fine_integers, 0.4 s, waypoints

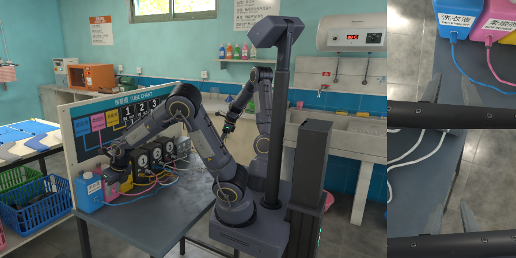R 419 -427 115, 33 14 -93, 39 -92 0, 30. L 497 354 133, 38 0 -93, 1 -100 0, 35. Base. Camera -293 976 691, 52 -80 -31, -84 -54 -1
41886,-42666,11532,-29571,-6029,-5466,2975,49700,35449,13252,30817,121,6051,3471,0,0,0

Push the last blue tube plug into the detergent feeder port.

41917,-42668,11526,-29568,-6024,-5467,2975,46990,35497,13215,30900,-13,5654,4958,18,-3,-2
